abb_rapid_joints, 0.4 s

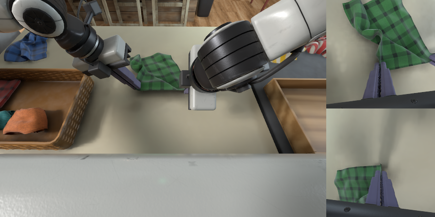R joints 134 18 -124 135 -101 60 26, 398 -81 815, 50 0 -87, -87 1 -50, 3. L joints 110 49 -106 123 96 -58 71, 419 91 814, 19 -37 -91, -8 -93 36, 3. Torso joints 193. Base. Head 0 60. Camera 137 0 1145, 50 0 -87, 0 -100 0
T_ROB_R: MoveAbsJ [134.2,18.2,-123.7,134.6,-101.1,59.9,25.6], vmax, fine, tool0;
T_ROB_R: g_MoveTo 3.0;
T_ROB_L: MoveAbsJ [109.9,49.0,-106.2,123.2,95.8,-57.9,70.7], vmax, fine, tool0;
T_ROB_L: g_MoveTo 2.9;
Set_torso [193.1];
Set_base [0.0,0.0,0.0];
Set_head [0.0,59.9];

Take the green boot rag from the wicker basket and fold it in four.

T_ROB_R: MoveAbsJ [134.5,18.3,-123.3,135.3,-100.8,60.2,26.2], vmax, fine, tool0;
T_ROB_R: g_MoveTo 23.7;
T_ROB_L: MoveAbsJ [110.1,49.7,-105.8,123.0,96.7,-58.5,69.5], vmax, fine, tool0;
T_ROB_L: g_MoveTo 34.2;
Set_base [-0.1,0.0,0.0];
